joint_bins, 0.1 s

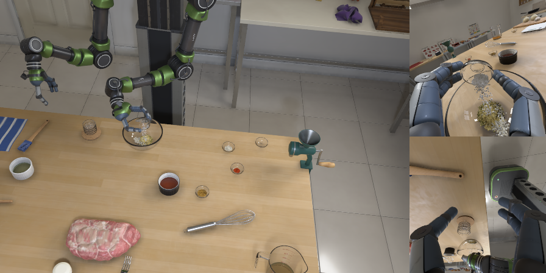R joints 44 4 123 37 -100 157, 411 -412 132, 0 26 -97, -100 0 0, 74, tips 0 -46 145, 12 44 146, -12 45 147. L joints -51 8 89 -69 -82 153, 503 52 135, 42 91 -8, 81 -41 -42, 51, tips 0 34 145, 12 -33 146, -12 -35 147. Torso joints 714. Base. Camera 1695 442 1412, -67 -7 -74, -15 99 5

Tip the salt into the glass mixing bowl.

128 128 128 128 128 128 150 128 128 128 128 128 128 128 128 128 127 128 118 105 129 130 74 128 128 128 128 128 128 128 128 128 128 128 128 128
